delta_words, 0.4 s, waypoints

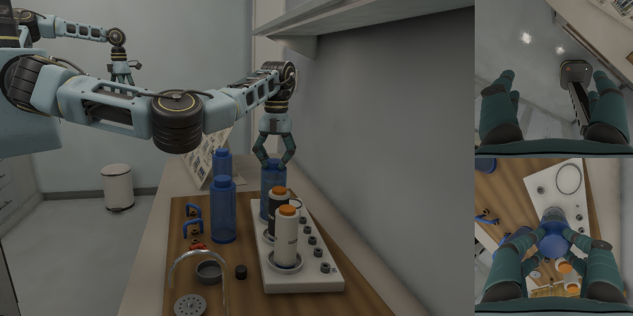R 96 262 756, 0 100 0, 97 0 -26, 23, tips 19 -20 131, 19 20 131, -19 20 130, -19 -20 130. L -467 145 1261, 0 100 0, 67 0 -74, 112, tips 19 66 131, 19 -66 131, -19 -66 131, -19 66 131. Base. Camera 470, 0 32 95, 100 0 0

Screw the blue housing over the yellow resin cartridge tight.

R up 1 cw 27 close 15t499509498i500487496m500488496r500512497 L right 0 tipaway 0 B500500500
